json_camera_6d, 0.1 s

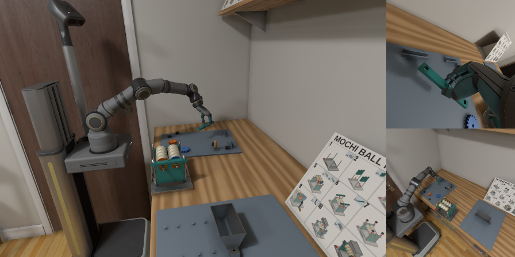R 76 -26 1335, 0 90 44, 75 29 -60, 13, tips 13 27 104, 21 52 106, 6 53 105. Base. Camera 1391, -5 -93 -37
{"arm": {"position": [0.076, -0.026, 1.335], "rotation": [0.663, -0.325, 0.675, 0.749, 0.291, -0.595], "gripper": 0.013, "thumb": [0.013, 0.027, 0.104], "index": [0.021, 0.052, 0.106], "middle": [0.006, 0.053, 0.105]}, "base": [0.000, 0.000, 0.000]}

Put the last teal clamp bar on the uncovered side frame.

{"arm": {"position": [0.061, -0.033, 1.310], "rotation": [0.848, -0.253, 0.466, 0.530, 0.409, -0.742], "gripper": 0.001, "thumb": [0.015, 0.046, 0.097], "index": [0.018, 0.040, 0.102], "middle": [0.005, 0.044, 0.101]}, "base": [0.000, 0.000, 0.000]}
